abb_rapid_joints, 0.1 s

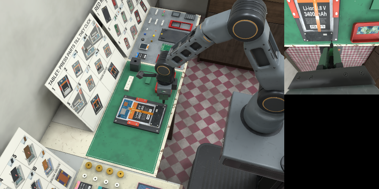R joints 1 25 120 0 35 -12, 445 -10 109, 0 0 -100, 19 -98 0, 13. Torso joints 522. Base. Camera 294 742 1121, 19 -57 -80, -96 -30 -1
MoveAbsJ [1.4,24.9,120.3,-0.2,35.0,-12.0], vmax, fine, tool0;
g_MoveTo 12.8;
Set_torso [521.8];
Set_base [0.0,0.0,0.0];

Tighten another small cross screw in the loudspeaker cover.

MoveAbsJ [1.4,25.2,120.3,-0.2,34.7,-6.0], vmax, fine, tool0;
g_MoveTo 6.9;
Set_base [0.1,0.0,0.0];
